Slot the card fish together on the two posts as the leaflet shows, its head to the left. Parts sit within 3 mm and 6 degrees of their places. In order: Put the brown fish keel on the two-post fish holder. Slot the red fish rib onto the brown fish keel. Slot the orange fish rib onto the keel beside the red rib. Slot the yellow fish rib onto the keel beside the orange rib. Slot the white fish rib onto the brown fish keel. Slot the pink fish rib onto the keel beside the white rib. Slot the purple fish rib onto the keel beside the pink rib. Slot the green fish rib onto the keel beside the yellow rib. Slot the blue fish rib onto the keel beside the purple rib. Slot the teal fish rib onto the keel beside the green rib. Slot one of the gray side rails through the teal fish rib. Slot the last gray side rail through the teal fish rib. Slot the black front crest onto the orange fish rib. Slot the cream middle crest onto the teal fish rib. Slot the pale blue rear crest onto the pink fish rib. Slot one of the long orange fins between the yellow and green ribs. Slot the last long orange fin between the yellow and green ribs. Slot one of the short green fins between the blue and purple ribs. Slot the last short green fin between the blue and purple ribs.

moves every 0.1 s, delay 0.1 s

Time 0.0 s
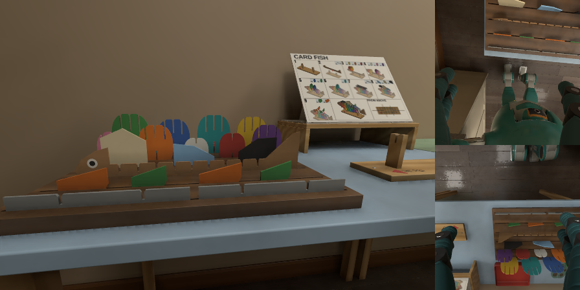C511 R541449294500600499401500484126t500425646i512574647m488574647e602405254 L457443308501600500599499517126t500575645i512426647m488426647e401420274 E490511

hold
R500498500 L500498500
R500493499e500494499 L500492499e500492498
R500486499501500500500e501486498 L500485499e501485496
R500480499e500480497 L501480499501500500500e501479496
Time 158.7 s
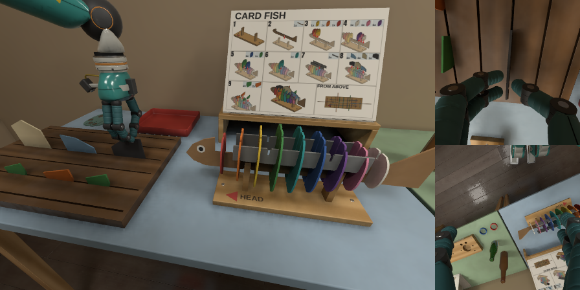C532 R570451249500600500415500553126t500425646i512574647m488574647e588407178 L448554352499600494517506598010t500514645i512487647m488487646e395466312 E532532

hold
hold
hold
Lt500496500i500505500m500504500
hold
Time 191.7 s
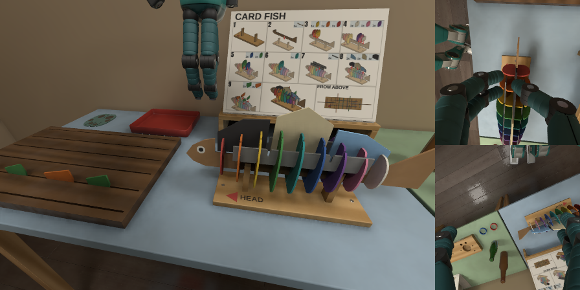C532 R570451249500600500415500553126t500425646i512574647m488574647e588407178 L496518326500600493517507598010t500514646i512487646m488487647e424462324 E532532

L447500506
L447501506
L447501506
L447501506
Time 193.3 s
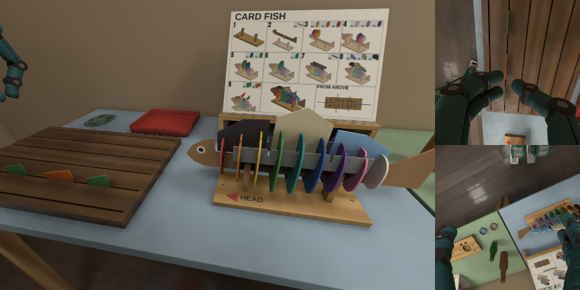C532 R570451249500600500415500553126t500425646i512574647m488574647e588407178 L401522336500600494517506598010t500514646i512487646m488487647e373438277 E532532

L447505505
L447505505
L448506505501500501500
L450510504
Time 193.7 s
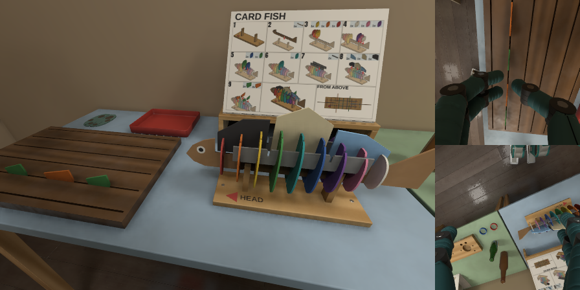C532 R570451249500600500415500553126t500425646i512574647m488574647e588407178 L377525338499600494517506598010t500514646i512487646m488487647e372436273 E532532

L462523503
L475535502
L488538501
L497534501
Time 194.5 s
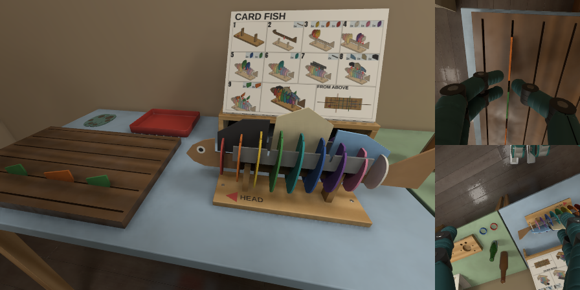C532 R570451249500600500415500553126t500425646i512574647m488574647e588407178 L362552339499600494517506598010t500514646i512487646m488487647e374447286 E532532

L500521500
L500513500
L500506500
L500502500
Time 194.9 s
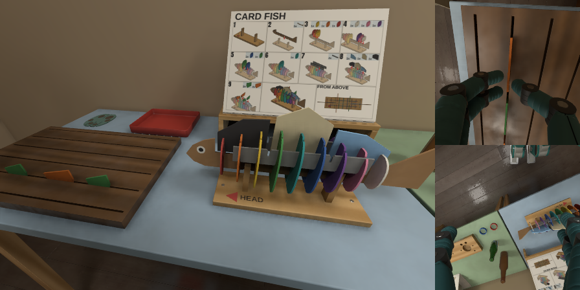C532 R570451249500600500415500553126t500425646i512574647m488574647e588407178 L362559339499600494517506598010t500514646i512487646m488487647e375450289 E532532

hold
hold
L502507500
L503514500500501500500
L502514500
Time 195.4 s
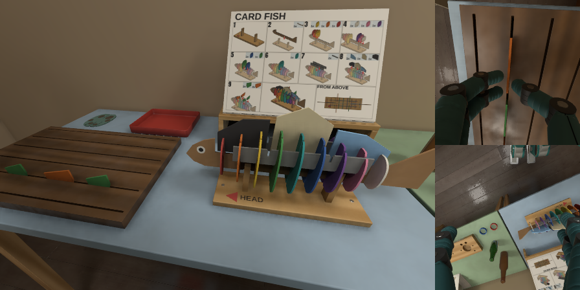C532 R570451249500600500415500553126t500425646i512574647m488574647e588407178 L363560339499600494517506598010t500514646i512487646m488487647e375451289 E532532

L500509500
hold
L500501499
L500500500
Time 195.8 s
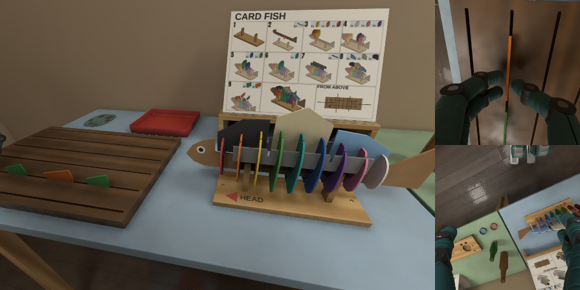C532 R570451249500600500415500553126t500425646i512574647m488574647e588407178 L363564339499600494518506598010t500514646i512487646m488487647e376453291 E532532

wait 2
L500500500
Lt500495500i500505500m500505500
hold
Lt500495500m500505500
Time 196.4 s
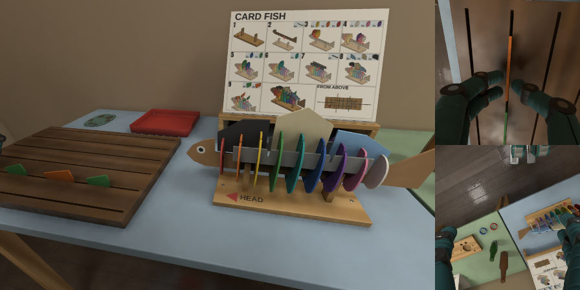C532 R570451249500600500415500553126t500425646i512574647m488574647e588407178 L363565339499600494518506598006t500512646i512489647m488489647e376453291 E532532

Lt500495500i500505500m500505500
Lt500499500i500503500m500503500
Lt500494497i500504498m500504498
L500494500t500489494i500508496m500508496
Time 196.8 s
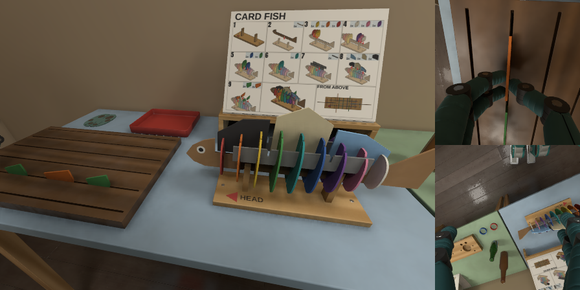C532 R570451249500600500415500553126t500425646i512574647m488574647e588407178 L363564339499600494518506598000t500509646i512492647m488492647e376453291 E532532

L500483500t500484491i500510494m500511494
L500469500t500486493i500510495
L500458500t500486493i500511495m500511495
L501450500
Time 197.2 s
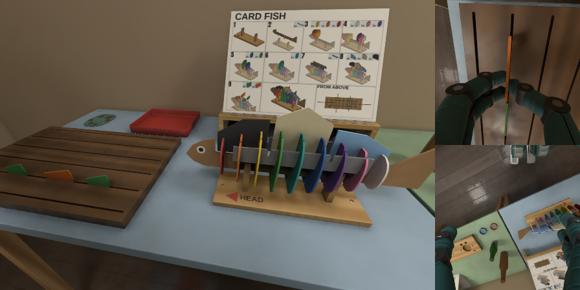C532 R570451249500600500415500553126t500425646i512574647m488574647e588407178 L363557339499600494518506598000t500507645i512492646m488493646e375449287 E532532

L502447500e494481475
L510450500500503500500e494485475
L525457499500507500500
L538468498500510500500
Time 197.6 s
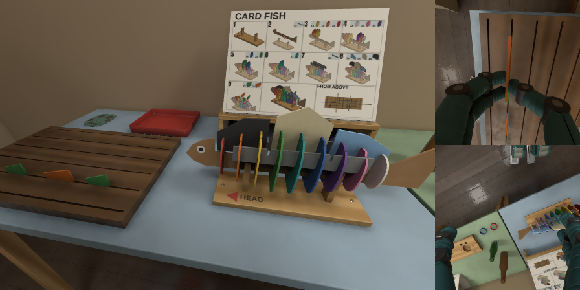C532 R570451249500600500415500553126t500425646i512574647m488574647e588407178 L365534339498600495519505598000t500507645i512493646m488493646e372440277 E532532

L548481497499513500500
L553490497499515499500
L554493497499515499500
L555493497500515500500
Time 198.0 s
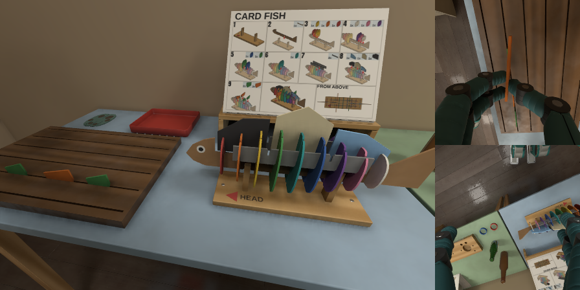C532 R570451249500600500415500553126t500425646i512574647m488574647e588407178 L385524338497600495537506593000t500507645i512493646m488493646e372437273 E532532

L555493496500515500500
L555493496500515499500
L554493497499515499500
L554493496499515500500
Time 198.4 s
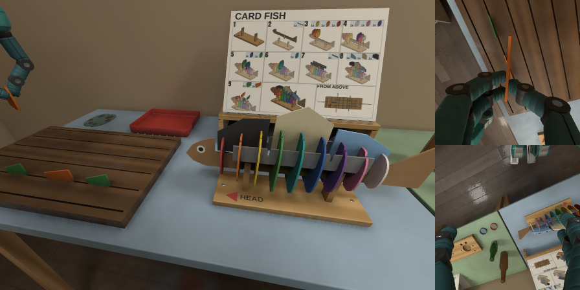C532 R570451249500600500415500553126t500425646i512574647m488574647e588407178 L409521336496600496558505582000t500507645i512493646m488493646e373439279 E532532

L554494496500515500500
L554494495500514499500
L554494494500515499500
L554495493500515500500e523514534
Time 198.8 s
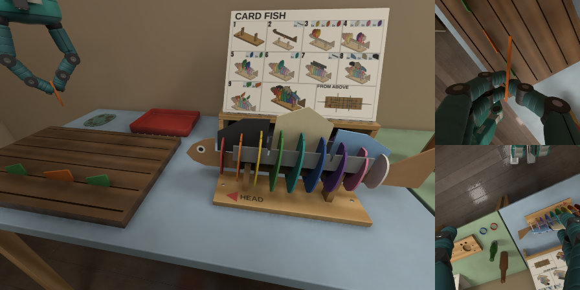C532 R570451249500600500415500553126t500425646i512574647m488574647e588407178 L436518334495600497576506564000t500507645i512493646m488493646e380447294 E532532

L554496491500515500500e529513535
L554495490500515500500
L553496488499515500500
L553498487499515499500
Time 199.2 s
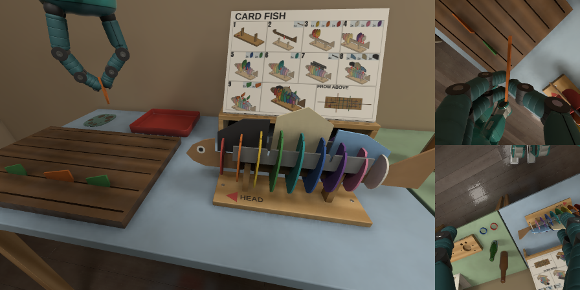C532 R570451249500600500415500553126t500425646i512574647m488574647e587407178 L457516330494600498588506547000t500507645i512493646m488493646e390451306 E532532

L553498486500515499500
L552498484500515500500
L552499482500515500500
L552500481500515499500e551506518
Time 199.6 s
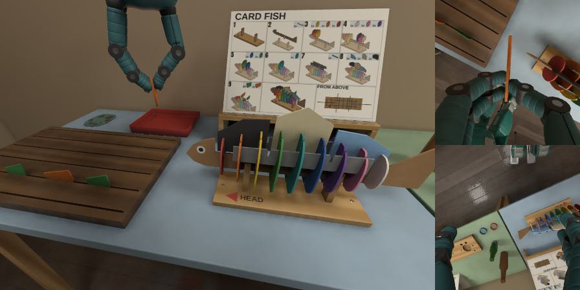C532 R570451249500600500415500553126t500425646i512574647m488574647e588407178 L481515324494600499596506526000t500507645i512493646m488493646e410457319 E532532

L551500481500515499500e552504514
L551500480500515500500e554504510
L551499480500514500500
L548505481500514499500
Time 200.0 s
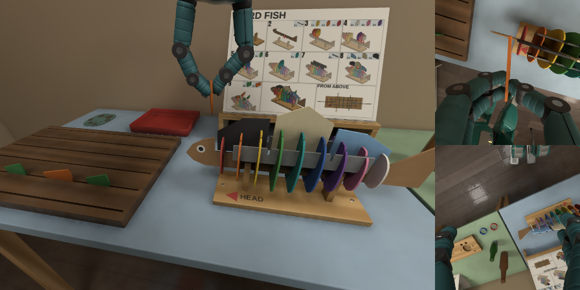C532 R570451249500600500415500553126t500425646i512574647m488574647e588407178 L507514314494600500600506500000t500507645i512493646m488493646e440459325 E532532

L544517483500513499500
L532525487500509499500
L516529493500505499500
L505526498
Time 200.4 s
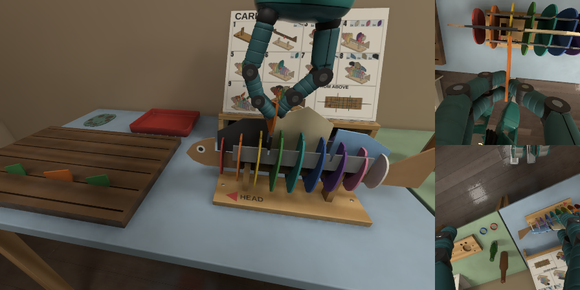C532 R570451249500600500415500553126t500425646i512574647m488574647e588407178 L523522307494600501598506484000t500507645i512493646m488493646e454466325 E532532

L500518500
L499510500
L500505500
hold
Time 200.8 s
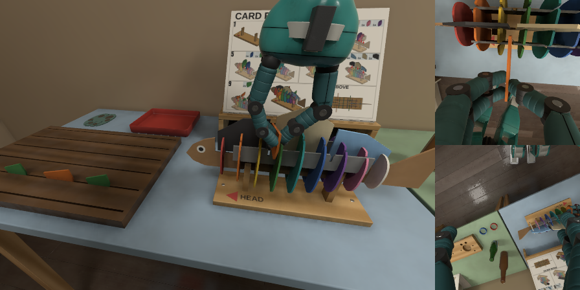C532 R570451249500600500415500553126t500425646i512574647m488574647e588407178 L524529307494600501598506483000t500507645i512493646m488493646e454469325 E532532

hold
hold
L500504500501500502500
L500509500501501503500
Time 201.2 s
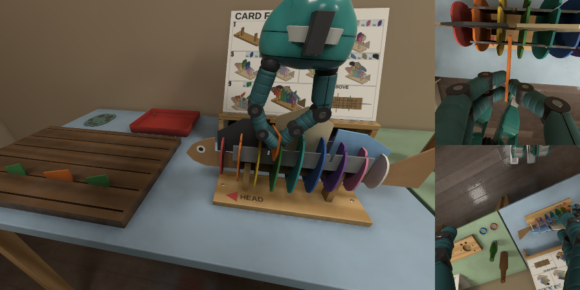C532 R570451249500600500415500553126t500425646i512574647m488574647e588407178 L524530307493600502598507483000t500507645i512493646m488493646e455469324 E532532

L500511500
L499511500
L499511499
L500512499
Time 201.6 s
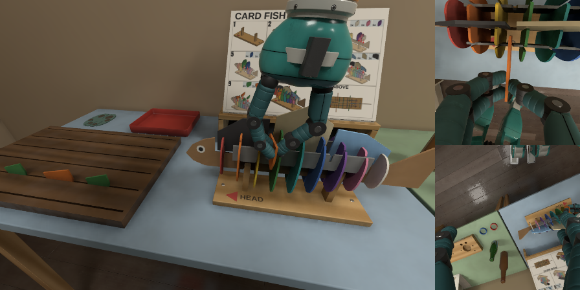C532 R570451249500600500415500553126t500425646i512574647m488574647e588407178 L523535307492600502598508482000t500507645i512493646m488493646e456472324 E532532

L501511500
L501509500
L500505500
hold
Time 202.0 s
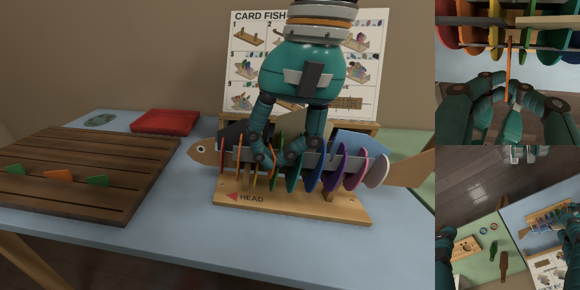C532 R570451249500600500415500553126t500425646i512574647m488574647e588407178 L524539307492600502598508482000t500507645i512493646m488493646e456474324 E532532

hold
Lt500490495i500508496m500509496
Lt500497499i500503499m500503499
Lt500501500i500499500m500499500
Lt500502500i500498500m500498500
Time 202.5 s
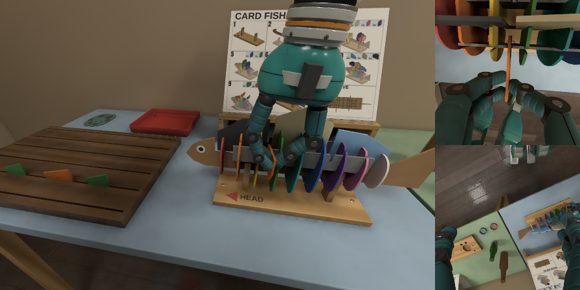C532 R570451249500600500415500553126t500425646i512574647m488574647e588407178 L524539307492600502598508482000t500509645i512492646m488492646e456474324 E532532

Lt500503500i500497500m500497500
Li500497500m500497500
Lt500502500
Lt500502500m500498500
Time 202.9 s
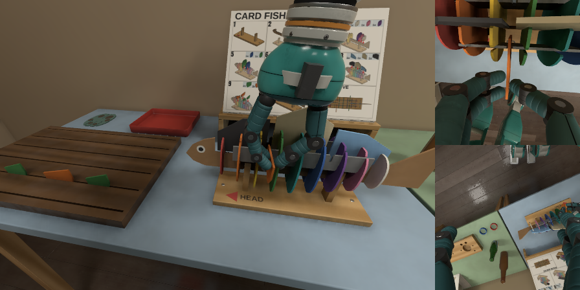C532 R570451249500600500415500553126t500425646i512574647m488574647e588407178 L524539307492600502598508482005t500511645i512489646m488489646e456474324 E532532

Lt500502500i500499500m500498500
L500499500i500499500
L500498500
L500497500t500501500
L500494500
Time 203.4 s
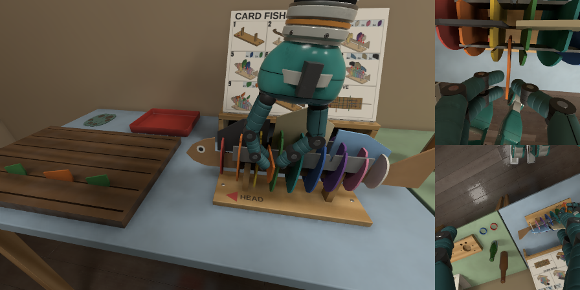C532 R570451249500600500415500553126t500425646i512574647m488574647e588407178 L524539307492600502598508482009t500513645i512488646m488487646e456473324 E532532

L500486500
L497479501500499501500
L484484506500493500500
L469493512500486500500
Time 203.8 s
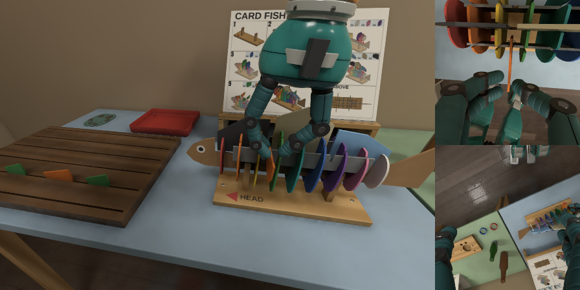C532 R570451249500600500415500553126t500425646i512574647m488574647e588407178 L523533307492600502598509483010t500514645i512487646m488487647e456470324 E532532

L461499516500483500500
L459499517500482500500
L458500517500482500500
L458500516500482500500
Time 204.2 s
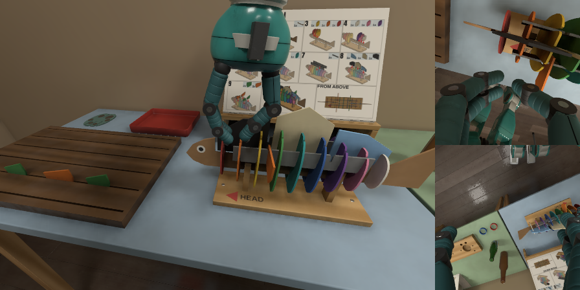C532 R570451249500600500415500553126t500425646i512574647m488574647e588407178 L508531313492600500599508507010t500514645i512487646m488487646e439468326 E532532

L459500516500481500500
L459500517500481500500e457490490
L458501516500482500500e458488487
L458501515500482500500
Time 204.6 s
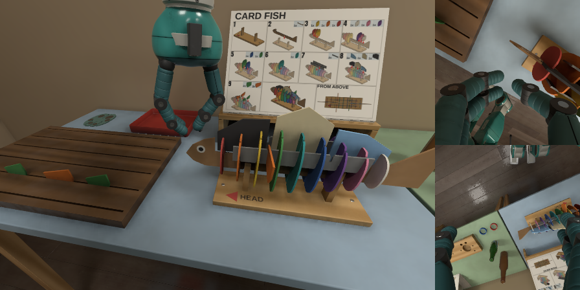C532 R570451249500600500415500553126t500425646i512574647m488574647e588407178 L489531321493600499594507535010t500514645i512487646m488487646e419465323 E532532

L458501514500482500500
L458502513500482500500
L457502511500481500500
L457503510500481500500
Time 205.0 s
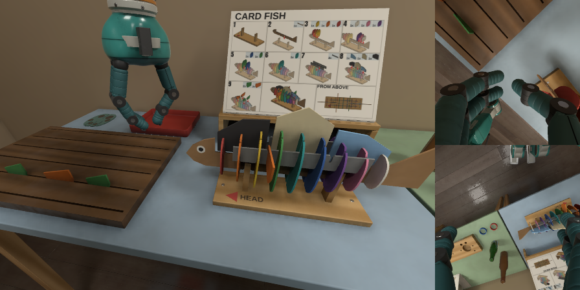C532 R570451249500600500415500553126t500425646i512574647m488574647e588407178 L468532328494600496578507562010t500514645i512487646m488487646e397460313 E532532

L457503508500482500500
L457504506500482500500
L456505503500482500500
L455506501500482500500
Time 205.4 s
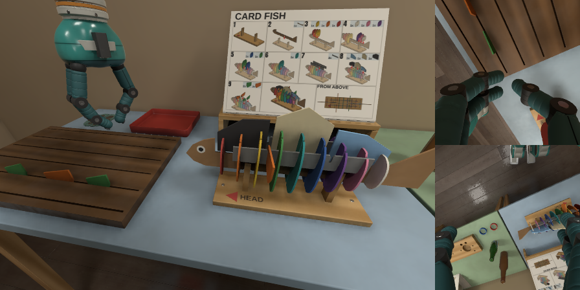C532 R570451249500600500415500553126t500425646i512574647m488574647e588407178 L451533331496600495560506579010t500514645i512487646m488487646e388455304 E532532

L455507499500481500500
L455509498500481500500
L455513497501482500500
L457518496501483500500
